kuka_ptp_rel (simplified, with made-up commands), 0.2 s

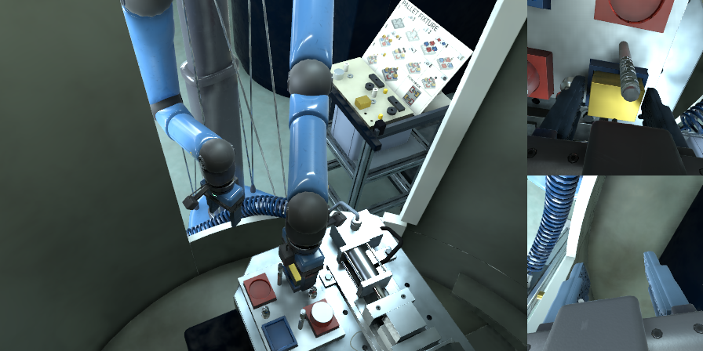R joints 2 -18 129 0 -111 -110, 312 -226 371, 0 0 -100, 95 30 0, 62. L joints -40 54 36 0 -90 -63, 566 -189 426, 0 0 -100, -98 22 0, 64. Torso joints 806. Base. Camera 853 -485 1252, -52 36 -78, 58 81 0

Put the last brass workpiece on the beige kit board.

L: GRIP(36.9)
